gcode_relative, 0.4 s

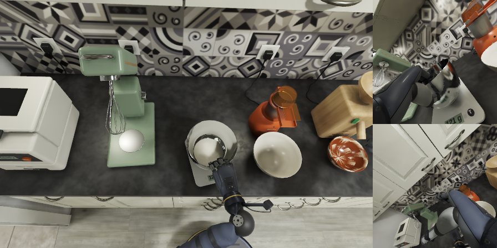R 332 -43 598, 29 93 -23, 93 -33 -15, 96, tips 15 -12 123, 21 106 124, 4 106 125, -13 107 122, -28 104 102. L 472 104 118, 58 12 -81, -79 -17 -59, 7, tips 15 -33 124, 21 -57 125, 4 -52 124, -12 -51 122, -28 -66 109. Camera 258 268 895, 45 -4 -89, 0 -100 4

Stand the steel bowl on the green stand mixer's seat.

T2 G91 G1 X-0.1 Y0.0 Z2.5 A0.0 B0.0 C0.0 S0.0
T2 M100 (thumb) 1.0 -10.0 -4.5
T2 M100 (index) -0.5 4.8 -2.1
T2 M100 (middle) 0.0 2.1 -1.1
T2 M100 (ring) 0.9 4.0 -1.6
T2 M100 (little) -0.4 2.1 0.1
